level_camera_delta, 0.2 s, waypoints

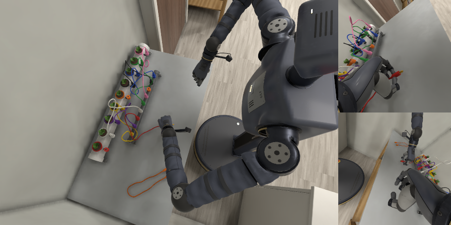R 137 965 526, 0 100 0, -51 0 -86, 11, tips 18 28 106, 18 66 108, 6 43 74, -10 40 66, -21 39 60. L -64 1076 292, -6 100 -1, 18 0 -98, 0, tips 17 -36 105, 19 -57 107, 6 -44 64, -10 -41 58, -21 -39 52. Base. Camera 1106, -5 94 33, 100 5 0

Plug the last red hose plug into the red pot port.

R500500500500500500499t500500500i500500499m500500500r500500500l501500499 L481469488496490514500t502483491i503517489m500499498r500500500l500499499 B500500500
